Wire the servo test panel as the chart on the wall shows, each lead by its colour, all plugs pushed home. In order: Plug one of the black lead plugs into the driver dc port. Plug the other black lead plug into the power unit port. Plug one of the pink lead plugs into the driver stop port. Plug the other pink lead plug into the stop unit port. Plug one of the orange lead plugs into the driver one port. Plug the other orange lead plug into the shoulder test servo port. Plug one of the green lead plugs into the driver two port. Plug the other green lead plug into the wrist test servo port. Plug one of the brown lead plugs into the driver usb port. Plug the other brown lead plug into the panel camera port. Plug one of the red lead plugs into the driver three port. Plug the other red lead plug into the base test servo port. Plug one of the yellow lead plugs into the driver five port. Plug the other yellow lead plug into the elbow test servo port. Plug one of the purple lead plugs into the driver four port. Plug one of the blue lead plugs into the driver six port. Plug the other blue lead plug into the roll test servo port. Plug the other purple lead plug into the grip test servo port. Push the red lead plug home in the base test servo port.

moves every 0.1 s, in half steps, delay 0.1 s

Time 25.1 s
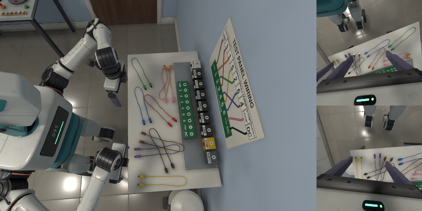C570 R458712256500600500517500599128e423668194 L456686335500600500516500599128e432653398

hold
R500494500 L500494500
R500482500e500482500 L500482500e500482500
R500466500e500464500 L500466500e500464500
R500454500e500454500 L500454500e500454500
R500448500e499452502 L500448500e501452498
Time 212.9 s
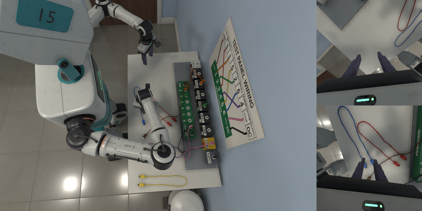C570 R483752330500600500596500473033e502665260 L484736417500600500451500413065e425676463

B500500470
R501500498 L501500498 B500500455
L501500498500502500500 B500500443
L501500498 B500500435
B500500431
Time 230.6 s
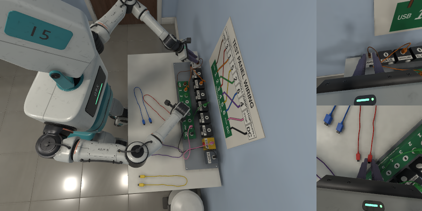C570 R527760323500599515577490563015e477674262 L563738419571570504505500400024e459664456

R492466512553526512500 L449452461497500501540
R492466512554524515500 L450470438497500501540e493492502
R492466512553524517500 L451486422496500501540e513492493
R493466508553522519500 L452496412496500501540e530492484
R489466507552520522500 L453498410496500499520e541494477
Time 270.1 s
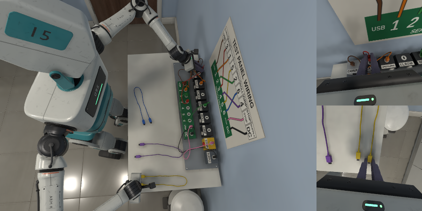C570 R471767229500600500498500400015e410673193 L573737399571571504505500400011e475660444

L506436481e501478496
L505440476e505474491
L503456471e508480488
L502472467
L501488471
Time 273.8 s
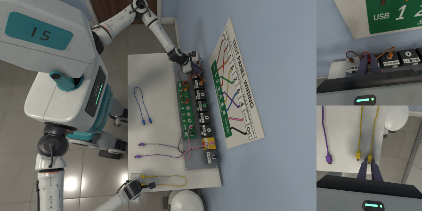C570 R471767229500600500498500400015e410673193 L571746402571570504505500400011e475663445

L494502506
L505502497
L512502487
L518502483
L514502488e516494484
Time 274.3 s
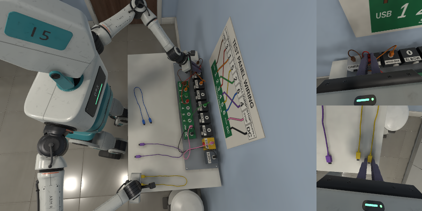C570 R471767229500600500498500400015e410673193 L570746402571571504505500400011e474663446

L507502492
hold
L502502501
L502506501
L500512500
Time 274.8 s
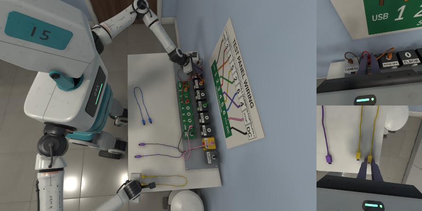C570 R471767229500600500498500400015e410673193 L572746400571571504505500400011e476663443

L497518501
L497526501
L497530501
L497530501
hold
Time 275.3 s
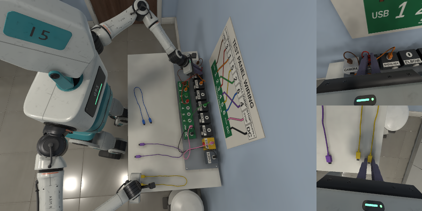C570 R470767229500600500498500400015e410673193 L573748400572569504505500400011e477664443

hold
L497518501
L497508501
L497502501
L497500501
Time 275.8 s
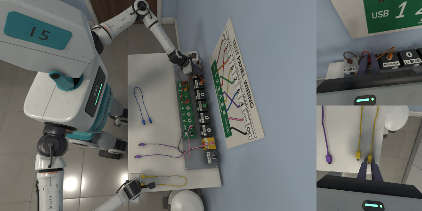C570 R470767229500600500498500400015e410673193 L573748400572570504505500400011e477664443

hold
hold
L497500501499500502514
L497500501499500502513
hold
hold
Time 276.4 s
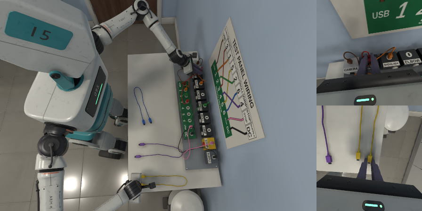C570 R471767229500600500498500400015e410673193 L573748400571570503505500400011e476664443

hold
hold
R502494501 L496494499
R501482503502498501500 L490486499
R505462510508490500500 L477470499
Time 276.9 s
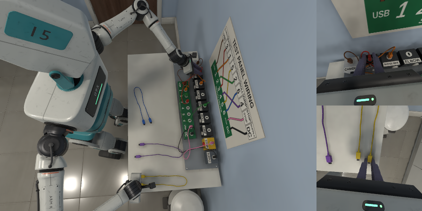C570 R471766229500600500498500400015e410673193 L572747400571571504505500400024e476664444

R512442523519478500500 L465452499e474476521
R522434538530466497500 L456440495
R533438554540456494500 L450436486
R543452570545450491500e529494503 L447446467500500500540
R552472583546448487500e548510509 L449464442498500499540
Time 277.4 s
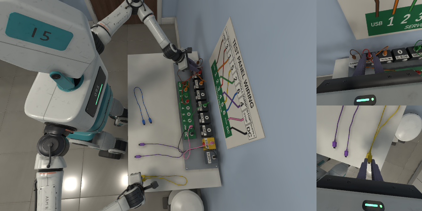C570 R475752237500598522523521405015e408670193 L562734399571571503505500400024e469659450

R559484587546450481500e553524512 L451482422496500501540
R557490591548452475500e554528515 L453494410496500501540
R560488590547456471500 L452498405496500501540
R558486589546458468500 L453496403494500500522
R558486589547462464500 L455498404e554496439
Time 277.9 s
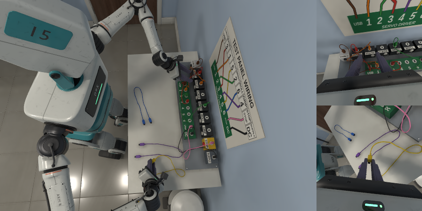C570 R491746261497579561567547442015e423676197 L548729378571571501505496400064e475656444

R559486587548464460500 L454498406496500501500e554496427
R559486586549468457500 L455498404494500500500e550500426
R559484587548472454500 L454498406e548504421
R557482585546478454500 L452498405496500501500e545506409
R554486582546482454500 L452498405494500500500e538508405
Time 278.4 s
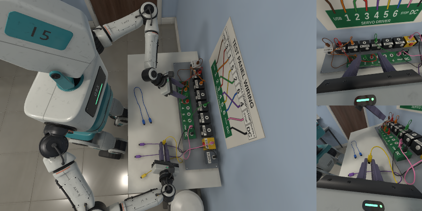C570 R507742285495546589594531489015e439692209 L535728352571570498505492400065e490656424

R546486567540488460500 L454496406494500498500e532508403
R533490548528492471500 L454498406496500499500e527512401
R519494527514496481500 L452498405496500501500e519510399
R507498511 L452498405494502500500
L454496406494502500500
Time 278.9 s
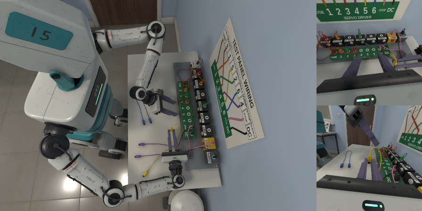C570 R517739301494518598600501505015e450704226 L522727326571570495506487401065e498659397

L455498410496500501500
L463498424496500499500
L473498445e492504445
L486498471e496496474
L495498490
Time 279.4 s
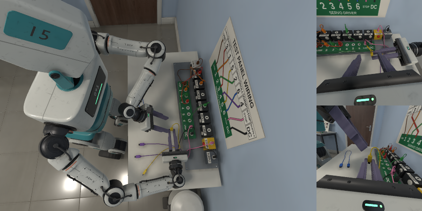C570 R518739301495518598600500505015e450704226 L511727304571570493506484402065e497663374

L499500497497500501500
hold
hold
Re503492509 L513512500
L526524498
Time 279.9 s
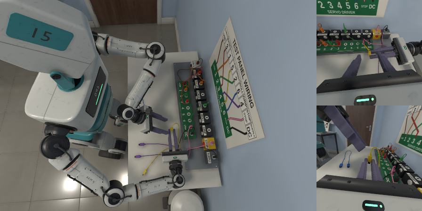C570 R518739301495518598600500505015e450704225 L511726302571570492506483402065e497662373

L535534496
L535538494
L526526496
L517516499
hold
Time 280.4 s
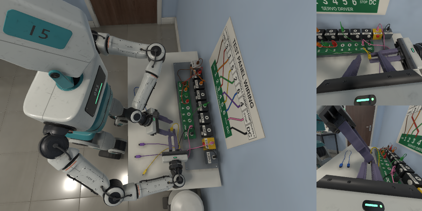C570 R518739301495518598600500505015e450703226 L519734301571570492506483402065e497665374

L503502499
hold
L500500500498500499460
L500500500500500500460
L500500500500500500460
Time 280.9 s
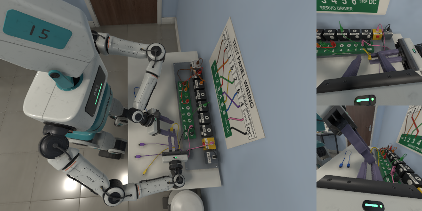C570 R518739301495518598600500505015e450703226 L520735301571570491506482402065e497666374

hold
hold
L500500500500500500460
L500500500500500500476
hold
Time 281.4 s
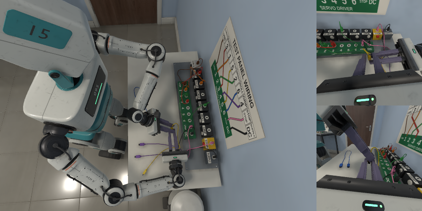C570 R518739301495518598600500505015e450703226 L520735301571570491506482402025e497666374

hold
hold
hold
hold
R500500500500500500518
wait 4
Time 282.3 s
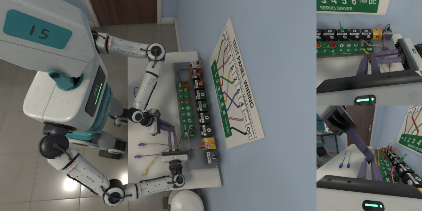C570 R518739301495518598600500505025e450703226 L520735301571570491506482402011e497666374

hold
R500500492
R503496478
R499492458497500501500 L499500502
R490492438491502503500 L502502507
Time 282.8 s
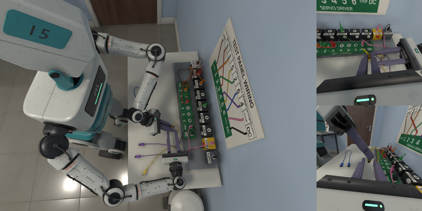C570 R518738298495518598600501505033e450703226 L520735301571570491506482402011e497666374

R473496427477502507500 L507502523504500501500
R454500427460504513500 L514504544506500500500
R440504429448508517500 L521506567508500500500
R434506429444510518500 L528506586510500501500e506480567
R432506429445512516500 L533510588513500500500
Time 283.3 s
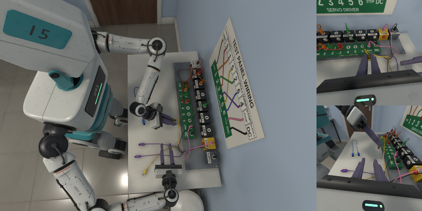C570 R507738278496549587599512497033e439692209 L523736313571570494505487401011e498665382

R433504427443514516500 L537516576513500500500
R431504426443516516500 L539520556512500502500
R431502426443516514500 L544526535510500501500
R437508428444518512500 L539526516508500500500
R446518433445520508500 L528520505506500500500
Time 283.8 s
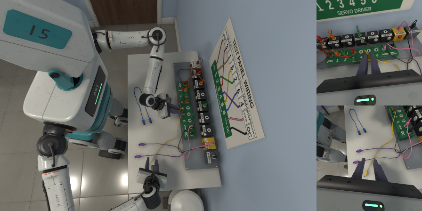C570 R488739258499587550595517473033e422675196 L534742329571571502505497400011e498663396

R455536442446520506500e487480494 L515512500504500499500
R466552454446520506500 L506504502
R477550466455518503500
R486536479468514501500
R492522487481508500500
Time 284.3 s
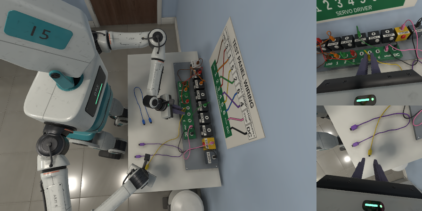C570 R478750245500600506587503451033e420671195 L537744330571571504505500400011e498665395

hold
hold
hold
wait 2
L506494506e501486503
L514486515e499484516
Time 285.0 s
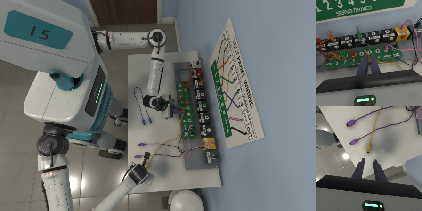C570 R478752244500600500586500449033e422672196 L537744330571571504505500400011e498665395

L523478526e497478530
L534474532e495478536
L543482530
L546498521
L536514505
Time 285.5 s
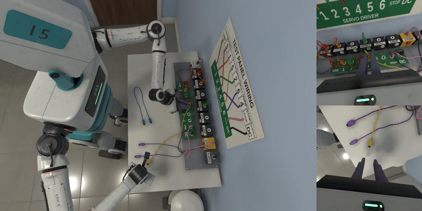C570 R478752244500600500586500450033e422672196 L546739337571571504505500400011e497660402

L523526488
L507532477
L498534472
L496532474
L496528480
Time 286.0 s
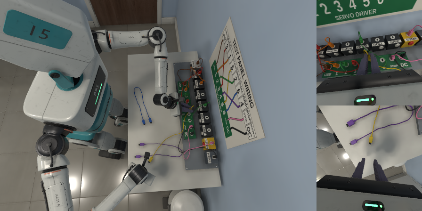C570 R478752244500600500586500449033e422672196 L550746332571571504505500400011e498665398

L497520489
L500514494
L501506498
hold
hold
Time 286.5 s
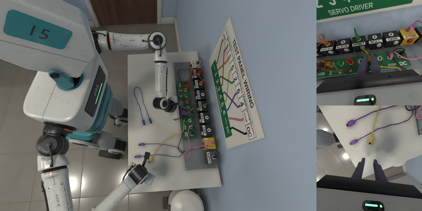C570 R478752244500600500586500449033e422672196 L549751330571571504505500400011e498668394

hold
L493500508
L486502517e500490515
L483502522
L483502520
hold
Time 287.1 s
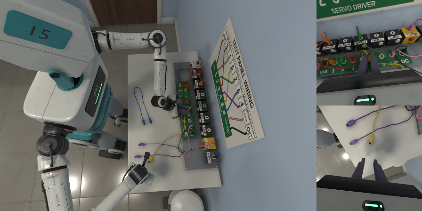C570 R478752244500600500586500449033e422672196 L547751333571570503505500400011e498667397

L503500499
L513500485
L518500476
L515500479
L510498488
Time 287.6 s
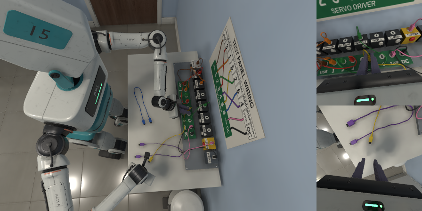C570 R478752244500600500586500449033e422672196 L548751332571571504505500400011e498668395

R500500500 L506498495
hold
hold
hold
R505500512500502500500
